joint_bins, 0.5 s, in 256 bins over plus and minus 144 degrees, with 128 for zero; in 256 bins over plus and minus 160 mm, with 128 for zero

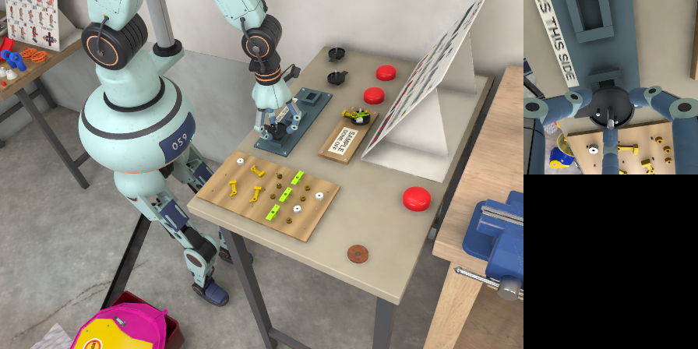R joints -11 21 128 -4 24 58, 353 69 47, 0 -1 -100, 73 -68 0, 46, tips 0 -31 146, 27 15 146, -27 15 146. Torso joints 287. Base. Camera 820 -603 744, -44 54 -72, 86 49 -16

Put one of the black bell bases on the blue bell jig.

128 129 128 129 127 126 56 128 128 128 128 128 128 128 128 128 128 128 128 128
